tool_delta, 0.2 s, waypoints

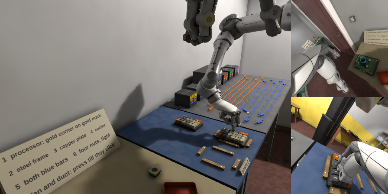R 387 501 836, 16 97 -18, 60 -24 -76, 0, tips 22 47 87, 19 49 133, 7 47 81, -11 43 71. L 118 20 290, 0 100 0, 95 0 32, 104, tips 9 10 133, 25 -112 135, 6 -113 135, -11 -113 131. Base. Camera 542, -2 36 93, 100 4 0

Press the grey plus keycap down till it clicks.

R498500495501499500500t500501500i500501500m500500500r500500500 L504497501500500500500 B500500500
